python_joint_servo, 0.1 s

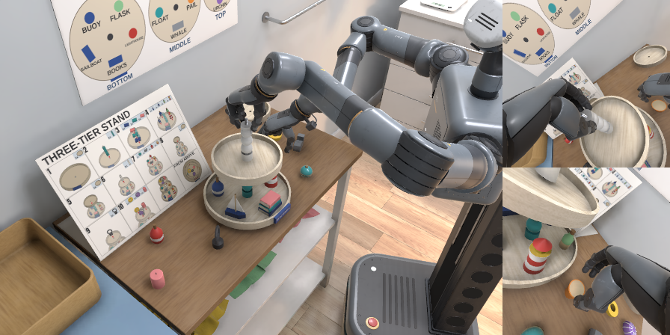R joints 76 57 -81 125 45 -78 92, 544 -40 72, 1 0 -100, 100 0 1, 49, tips 17 14 124, 26 79 125, 6 80 124, -13 40 67. L joints 120 75 -100 113 98 -54 39, 598 121 273, 0 1 -100, -91 41 0, 21, tips 17 -27 124, 25 -65 124, 6 -66 125, -14 -43 57. Torso joints 543. Base. Camera 393 1018 970, 16 -72 -68, -98 -21 0
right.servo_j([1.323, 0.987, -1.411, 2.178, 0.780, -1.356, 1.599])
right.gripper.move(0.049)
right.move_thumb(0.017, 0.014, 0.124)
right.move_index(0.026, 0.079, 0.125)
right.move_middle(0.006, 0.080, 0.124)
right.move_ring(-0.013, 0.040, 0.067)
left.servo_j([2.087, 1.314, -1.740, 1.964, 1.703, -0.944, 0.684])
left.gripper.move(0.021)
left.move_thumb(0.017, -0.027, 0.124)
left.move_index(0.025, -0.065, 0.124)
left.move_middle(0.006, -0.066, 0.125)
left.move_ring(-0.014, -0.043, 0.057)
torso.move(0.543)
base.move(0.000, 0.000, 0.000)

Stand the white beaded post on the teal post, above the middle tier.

right.servo_j([1.324, 0.985, -1.411, 2.175, 0.782, -1.356, 1.597])
right.move_index(0.026, 0.079, 0.124)
left.servo_j([1.852, 1.309, -1.458, 1.817, 1.977, -0.993, 0.050])
left.gripper.move(0.007)
left.move_thumb(0.018, -0.045, 0.119)
left.move_index(0.024, -0.056, 0.122)
left.move_middle(0.006, -0.056, 0.121)
left.move_ring(-0.013, -0.043, 0.056)
